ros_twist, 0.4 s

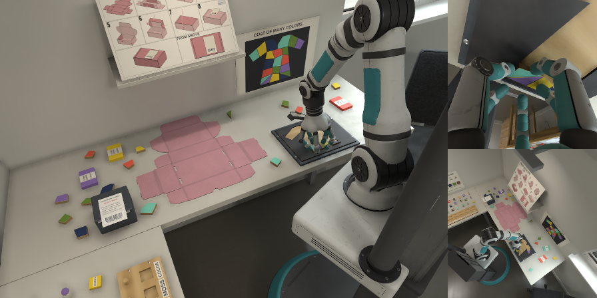R 344 -200 839, -22 -5 -97, -62 -76 18, 48, tips 0 -32 146, 31 -10 146, 19 25 146, -19 26 147, -30 -10 147. Base. Camera -94 657 1688, 55 -48 -68, -69 -72 -6

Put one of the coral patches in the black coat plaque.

twist: {linear: {x: 0.003, y: 0.003, z: -0.002}, angular: {x: 0.00, y: 0.00, z: 0.00}}
gripper: {position: 0.048}
thumb: {thumb_x: 0.000, thumb_y: 0.000, thumb_z: 0.000}
index: {index_x: 0.000, index_y: 0.000, index_z: 0.000}
middle: {middle_x: 0.000, middle_y: 0.000, middle_z: 0.000}
ring: {ring_x: 0.000, ring_y: 0.000, ring_z: 0.000}
little: {little_x: 0.000, little_y: 0.000, little_z: 0.000}
cmd_vel: {linear: {x: 0.000, y: 0.000}, angular: {z: 0.000}}
